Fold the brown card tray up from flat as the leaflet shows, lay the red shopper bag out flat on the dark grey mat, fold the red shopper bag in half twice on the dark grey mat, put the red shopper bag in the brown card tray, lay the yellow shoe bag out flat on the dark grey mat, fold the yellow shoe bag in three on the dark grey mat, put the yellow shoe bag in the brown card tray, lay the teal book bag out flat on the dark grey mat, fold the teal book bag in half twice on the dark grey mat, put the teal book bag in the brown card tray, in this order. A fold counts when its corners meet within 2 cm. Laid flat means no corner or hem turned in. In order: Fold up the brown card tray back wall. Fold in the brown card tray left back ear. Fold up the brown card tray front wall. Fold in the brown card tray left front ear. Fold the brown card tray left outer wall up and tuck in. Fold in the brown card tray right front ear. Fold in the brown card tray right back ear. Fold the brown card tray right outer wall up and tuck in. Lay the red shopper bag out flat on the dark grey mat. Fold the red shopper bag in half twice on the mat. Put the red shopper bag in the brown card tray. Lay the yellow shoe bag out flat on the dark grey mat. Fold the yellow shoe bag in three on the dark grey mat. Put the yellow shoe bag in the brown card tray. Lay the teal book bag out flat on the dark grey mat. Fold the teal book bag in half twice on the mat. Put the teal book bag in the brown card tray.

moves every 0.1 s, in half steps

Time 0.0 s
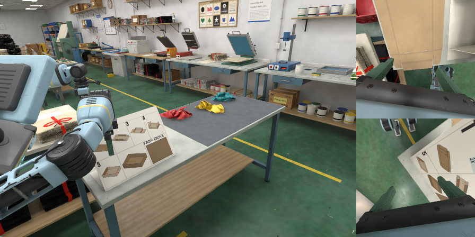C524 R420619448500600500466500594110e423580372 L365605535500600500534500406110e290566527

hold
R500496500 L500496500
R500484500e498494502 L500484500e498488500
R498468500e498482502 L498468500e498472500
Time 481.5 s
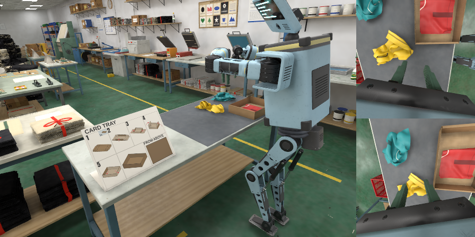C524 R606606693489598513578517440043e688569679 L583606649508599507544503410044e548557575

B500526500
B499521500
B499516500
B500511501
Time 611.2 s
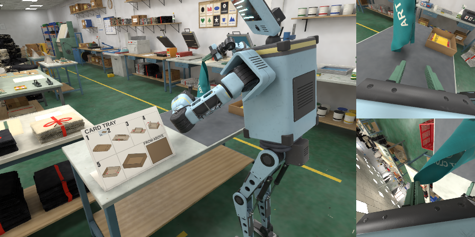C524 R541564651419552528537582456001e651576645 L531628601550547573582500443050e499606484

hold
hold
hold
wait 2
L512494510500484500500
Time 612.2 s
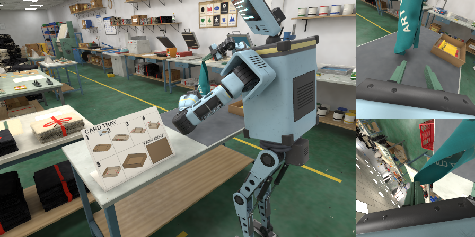C524 R541564651419552528537582456001e651576645 L537625605532545583593501464047e502610484

L529482521502462500500e591594526
L530480524502456502500e618600539
L534480526504450501500e629588553
L538476527504444501500
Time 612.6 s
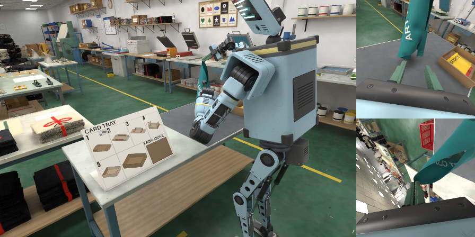C524 R541563651419552528537582456001e651576645 L544620610504543590600502495047e526630492

L538476527504442501497
L540474526504442501500
L542476524504444501500
L530484514502462502500e568498551
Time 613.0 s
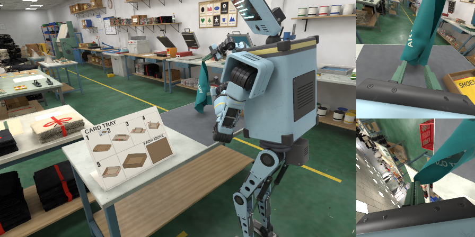C524 R541564651419552528537582456001e651576645 L552616615470540587595501533044e556638507

L515494505500484500500e488488529
L502500502500496500500e446484517
Le439482513
L502502502500498500500e448480517
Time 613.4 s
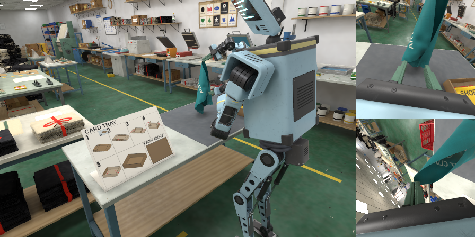C524 R541564651419552528537582456001e651576645 L554614616459539583590501545044e549635512

L516492509500480500500e507486542
L532484516502460500500e566488564
L529484512502468500500
hold
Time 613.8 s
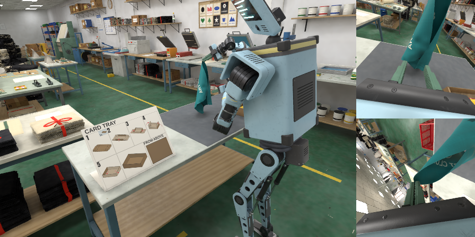C524 R542563651419551528537582456001e651576645 L559611618443537573579500562044e556632522

hold
hold
R500500500
L502500502
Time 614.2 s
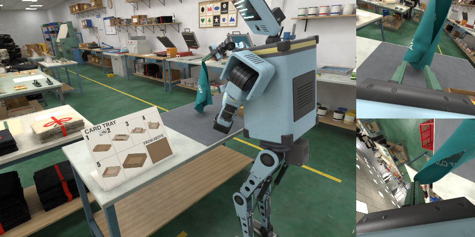C524 R541564651419552528537582456001e651576645 L559611618443538573578500562044e556632522

L502500502
L502500502
hold
hold
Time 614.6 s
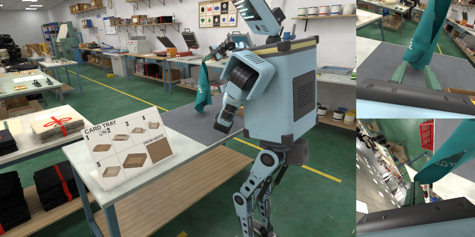C524 R541564651419552528537582456001e651576645 L559611618443538573579500562044e556632523

hold
hold
hold
hold
hold
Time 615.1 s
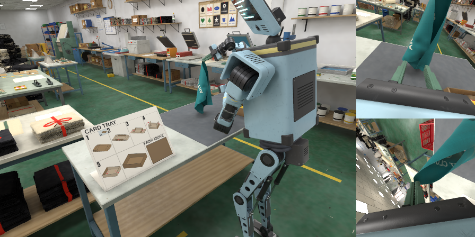C524 R541564651419552528537582456001e651576645 L559611618443538573579500562044e556632523

L492480522506490509497
L485460546513478516500e502466557
L485452556516476517497e485448575
L484456550513478516500e476440572
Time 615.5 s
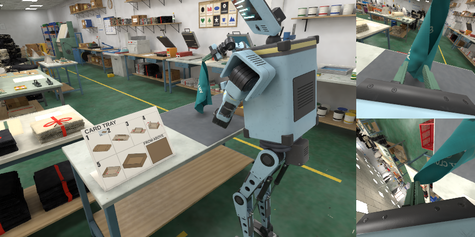C524 R542564651419552528537582456001e651576645 L557604626431526567570501571038e555625533

L490472529508486509500e474452550
L496490509e473470526
L498502500500500500497e472480514
L495486515503492505500e489470525
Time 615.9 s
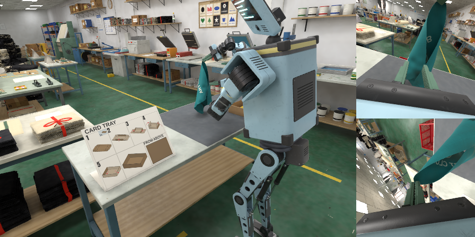C524 R541564651419552528537582456001e651576645 L555601630426520564565501576035e550617540

L487466537509482512500e513458542
L491468537508486511500e509456541
L497488517505494505500e481460528
Le468460521
